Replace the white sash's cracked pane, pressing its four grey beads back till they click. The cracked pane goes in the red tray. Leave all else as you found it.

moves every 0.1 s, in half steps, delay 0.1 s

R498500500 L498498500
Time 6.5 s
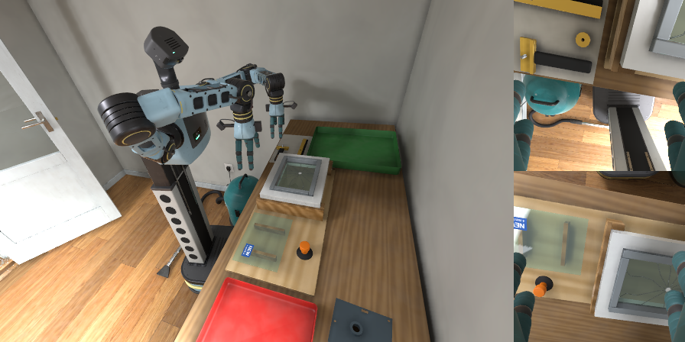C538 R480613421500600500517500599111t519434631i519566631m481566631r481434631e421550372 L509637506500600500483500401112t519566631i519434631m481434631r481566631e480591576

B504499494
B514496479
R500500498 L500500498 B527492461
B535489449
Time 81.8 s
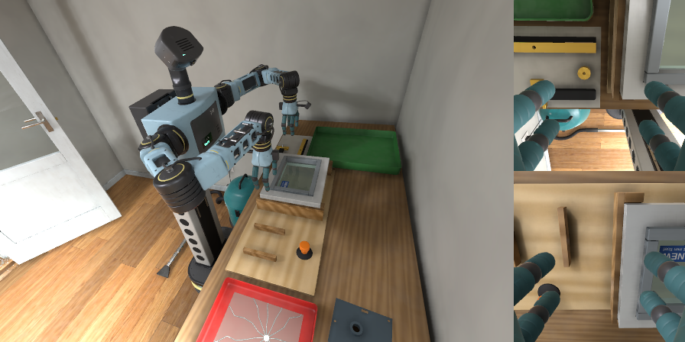C538 R492635413501600500533500594069t519457631i519543631m481543631r481457631e445586353 L524635503500600500466500406070t519543631i519457631m481457631r481543631e495593572

R496500500
hold
hold
hold
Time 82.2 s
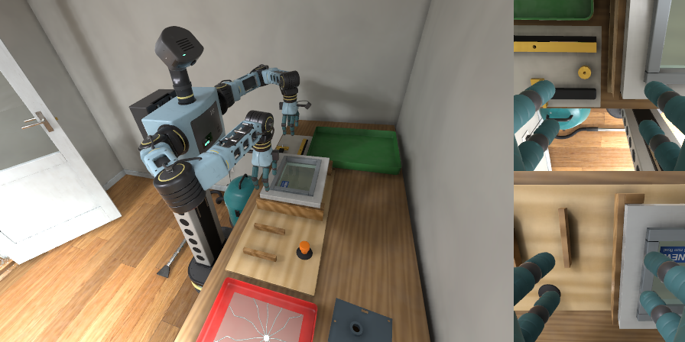C538 R492635413500600500533500594069t519457631i519543631m481543631r481457631e445585353 L524635503500600500466500406070t519543631i519457631m481457631r481543631e495593572

hold
hold
hold
hold
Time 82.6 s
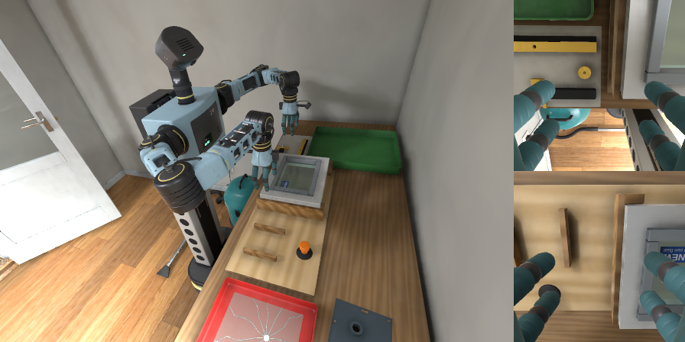C538 R492635413500600500533500594069t519457631i519543631m481543631r481457631e445585353 L524635503500600500466500406070t519543631i519457631m481457631r481543631e495593572

hold
hold
hold
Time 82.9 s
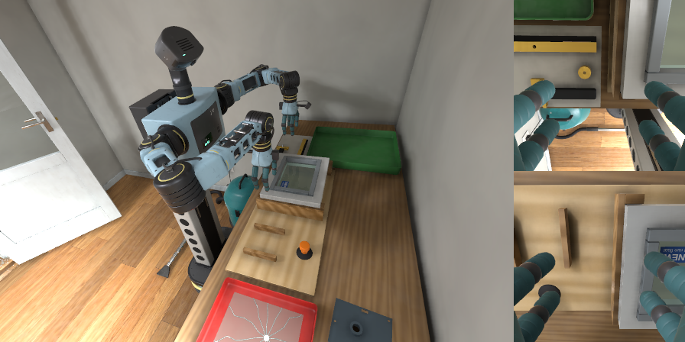C538 R492635413500600500533500594069t519457631i519543631m481543631r481457631e445585353 L524635503500600500466500406070t519543631i519457631m481457631r481543631e495593572

hold
hold
hold
hold
hold
hold
L498498500
done
